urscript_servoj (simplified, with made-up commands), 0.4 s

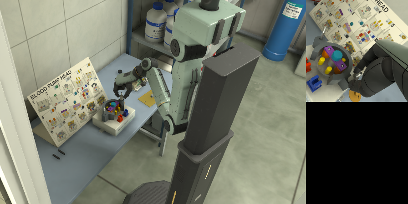R joints 17 -10 126 33 -92 -49, 448 22 135, 4 4 -100, 75 66 6, 8, tips 20 38 148, 21 75 150, 8 55 76, -14 51 68. Torso joints 784. Base. Camera -523 811 1257, 50 -54 -68, -67 -74 10
servoj([0.2888, -0.1695, 2.1977, 0.5821, -1.6030, -0.8562])
rq_move(237)
set_thumb([0.020, 0.038, 0.148])
set_index([0.021, 0.075, 0.150])
set_middle([0.008, 0.055, 0.076])
set_ring([-0.014, 0.051, 0.068])
set_torso([0.784])
set_base([0.000, 0.000, 0.0000])

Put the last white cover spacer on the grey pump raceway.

servoj([0.3290, -0.1038, 2.2316, 0.6004, -1.6993, -0.8231])
rq_move(227)
set_thumb([0.020, 0.034, 0.148])
set_index([0.020, 0.077, 0.150])
set_middle([0.008, 0.054, 0.081])
set_ring([-0.014, 0.050, 0.074])
set_base([0.000, 0.000, 0.0001])
